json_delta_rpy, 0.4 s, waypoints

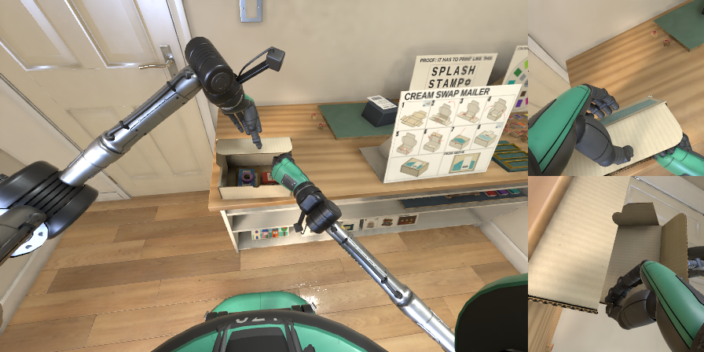R 510 -107 910, 94 -27 -22, 32 92 23, 0, tips 15 36 124, 23 47 124, 8 52 125, -10 43 56, -22 42 51. L 507 -17 1012, -14 -31 -94, -99 0 15, 62, tips 15 -8 124, 21 -85 125, 4 -86 125, -12 -86 122, -28 -88 109. Base. Head -4 45. Camera 125 -6 1311, 63 -5 -78, -7 -100 1

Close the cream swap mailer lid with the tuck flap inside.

{"right": {"position": {"x": 1.0, "y": 0.3, "z": -2.6}, "rotation": {"roll": 0.0, "pitch": 0.2, "yaw": -0.2}, "thumb": {"thumb_x": 9.2, "thumb_y": 19.1, "thumb_z": -7.1}, "index": {"index_x": -2.4, "index_y": -7.3, "index_z": -3.5}, "middle": {"middle_x": -1.9, "middle_y": -9.4, "middle_z": -4.8}, "ring": {"ring_x": -0.1, "ring_y": 0.1, "ring_z": -0.3}, "little": {"little_x": 0.3, "little_y": 0.0, "little_z": 0.1}}, "left": {"position": {"x": 2.2, "y": 0.5, "z": -26.1}, "rotation": {"roll": -0.1, "pitch": 3.8, "yaw": -0.2}, "thumb": {"thumb_x": 0.0, "thumb_y": -0.1, "thumb_z": 0.0}, "index": {"index_x": 0.1, "index_y": -0.5, "index_z": -0.1}, "middle": {"middle_x": 0.0, "middle_y": 0.3, "middle_z": 0.0}, "ring": {"ring_x": 0.0, "ring_y": -0.2, "ring_z": 0.0}}}
